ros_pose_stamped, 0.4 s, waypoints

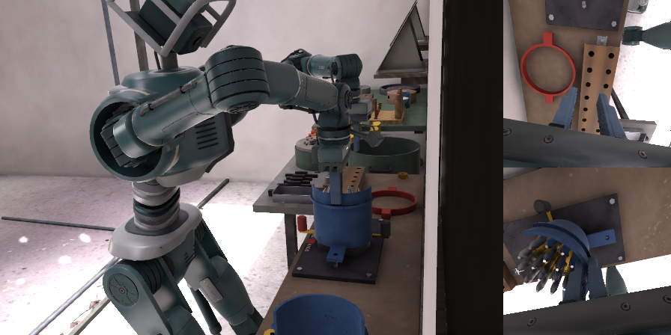R 411 -59 149, 0 1 -100, -1 -100 -1, 6. L 392 253 171, 0 1 -100, -99 14 0, 30. Base. Camera 585 -1039 540, -33 90 -30, 94 32 -8
right_pose: {position: {x: 0.4108, y: -0.0588, z: 0.1493}, orientation: {x: -1.000, y: 0.006, z: -0.002, w: 0.004}}
right_gripper: {position: 0.0058}
left_pose: {position: {x: 0.3918, y: 0.2529, z: 0.1709}, orientation: {x: -0.657, y: 0.754, z: 0.003, w: 0.001}}
left_gripper: {position: 0.0299}
base: {forward: 0.0000, left: 0.0000, turn_left: 0.000}

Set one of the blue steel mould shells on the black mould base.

right_pose: {position: {x: 0.4103, y: -0.0582, z: 0.1420}, orientation: {x: -1.000, y: 0.006, z: -0.003, w: 0.006}}
right_gripper: {position: 0.0004}
left_pose: {position: {x: 0.3913, y: 0.2526, z: 0.1713}, orientation: {x: -0.657, y: 0.754, z: 0.002, w: 0.002}}
